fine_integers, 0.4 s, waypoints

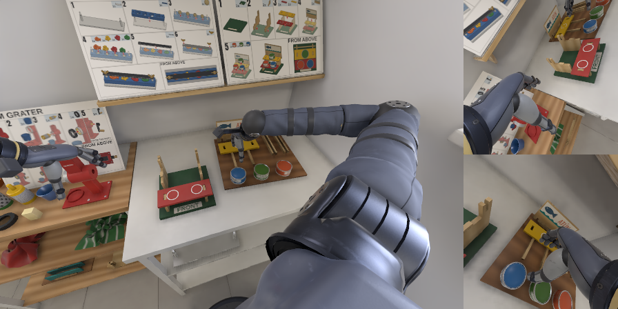R 448 -435 122, 0 0 -100, 86 -51 0, 77, tips 16 1 124, 21 92 126, 4 93 125, -13 93 122, -28 94 107. L 607 17 213, 0 0 -100, -37 93 0, 96, tips 15 12 123, 21 -106 124, 4 -106 125, -13 -107 122, -28 -104 102. Base. Head -45 44. Camera 107 -58 593, 51 -51 -70, -71 -71 0
44758,-43482,12184,27307,15505,-81,7659,1553,99,12440,2087,9244,12550,410,9271,12519,-1284,9349,12163,-2800,9418,10735,60655,1672,21340,-5982,30841,14,9600,1506,1200,12308,2109,-10566,12424,399,-10620,12530,-1253,-10689,12155,-2813,-10438,10221,0,0,0,-7871,7691

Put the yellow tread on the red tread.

53699,-53060,5918,27371,15308,71,7716,1568,117,12440,2085,9247,12548,413,9232,12520,-1287,9367,12162,-2784,9335,10733,60724,1671,21286,-5985,30845,26,9600,1507,1198,12309,2108,-10566,12424,399,-10620,12530,-1253,-10689,12154,-2813,-10438,10221,0,-3,0,-7868,7690
